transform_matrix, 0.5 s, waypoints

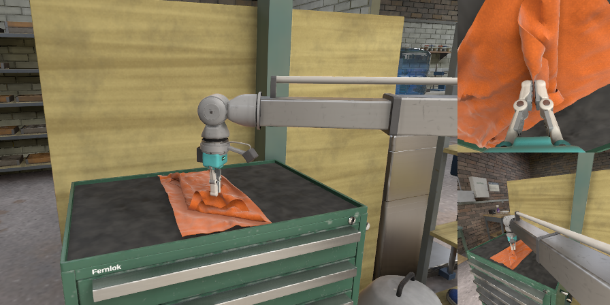R 718 700 1010, 1 0 -100, -53 85 -1, 2. Camera 56 1113 1306, 80 -55 -25, -56 -83 0
matrix: -0.846 -0.533 0.006 0.718 -0.533 0.846 -0.002 0.700 -0.004 -0.005 -1.000 1.010; gripper: 0.002

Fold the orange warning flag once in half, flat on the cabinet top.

matrix: -0.847 -0.532 0.006 0.718 -0.532 0.847 -0.002 0.700 -0.004 -0.005 -1.000 0.994; gripper: 0.000
